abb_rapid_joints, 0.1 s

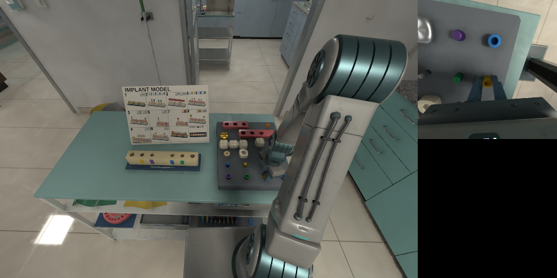R joints 20 26 3 136 -3 18 -116, 386 -104 56, -1 1 -100, -98 -21 1, 21. Torso joints 587. Base. Camera 2 149 736, 66 -1 -75, -2 -100 0
MoveAbsJ [20.1,26.2,2.7,136.0,-3.4,18.4,-116.4], vmax, fine, tool0;
g_MoveTo 21.0;
Set_torso [587.1];
Set_base [0.0,0.0,0.0];

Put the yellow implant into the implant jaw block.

MoveAbsJ [20.7,22.1,3.5,136.0,-3.1,22.6,-116.5], vmax, fine, tool0;
g_MoveTo 0.0;
Set_base [-0.1,0.0,0.0];
